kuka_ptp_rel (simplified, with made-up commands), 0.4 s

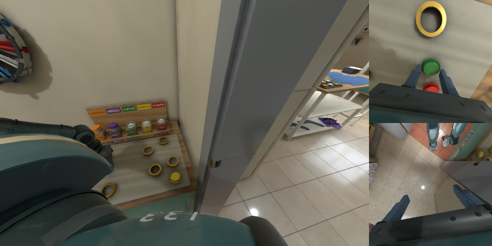R joints -21 134 55 105 136 -99 49, 348 -230 1291, 0 0 -100, 0 100 0, 110. L joints 52 109 -96 116 81 -48 52, 200 513 865, -1 1 -100, -67 74 1, 46. Torso joints 455. Base. Head 29 40. Camera 104 40 1393, 67 37 -64, 48 -88 0

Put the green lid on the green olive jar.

L: PTP_REL {A1 -0.79, A2 -1.99, A3 -1.44, A4 -1.63, A5 -1.13, A6 2.11, A7 0.93}
